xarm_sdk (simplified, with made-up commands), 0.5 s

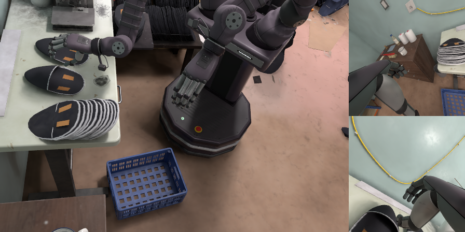R 765 -413 880, 34 -54 -77, 44 -63 64, 42, tips 15 13 140, 21 70 140, 4 71 141, -12 71 136, -27 74 121. L 672 88 1037, 0 0 -100, -100 0 0, 114, tips 15 24 137, 21 -109 141, 4 -109 141, -13 -110 136, -28 -111 118. Camera 1282 322 1739, -56 -23 -80, -58 80 17
right.set_servo_cartesian([765.2, -412.6, 879.5, 140.2, 1.2, 33.8])
right.set_gripper_position(314)
right.move_thumb(15.2, 13.4, 139.5)
right.move_index(21.0, 70.4, 140.5)
right.move_middle(4.0, 70.8, 140.6)
right.move_ring(-12.5, 71.2, 136.0)
right.move_little(-27.3, 73.9, 120.8)
left.set_servo_cartesian([671.7, 88.4, 1037.1, 180.0, 0.1, -90.0])
left.set_gripper_position(850)
left.move_thumb(15.0, 24.4, 137.4)
left.move_index(21.0, -109.2, 140.6)
left.move_middle(4.0, -109.3, 140.5)
left.move_ring(-12.5, -110.0, 135.9)
left.move_little(-28.1, -111.1, 118.1)

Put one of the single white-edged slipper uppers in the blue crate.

right.set_servo_cartesian([770.9, -410.2, 866.5, 137.3, 0.0, 32.4])
right.set_gripper_position(318)
right.move_thumb(15.5, 13.2, 139.5)
right.move_index(21.0, 70.6, 140.5)
right.move_middle(4.1, 71.0, 140.7)
right.move_little(-27.3, 73.7, 120.8)
left.set_servo_cartesian([671.5, 88.3, 1037.1, 180.0, 0.0, -90.0])
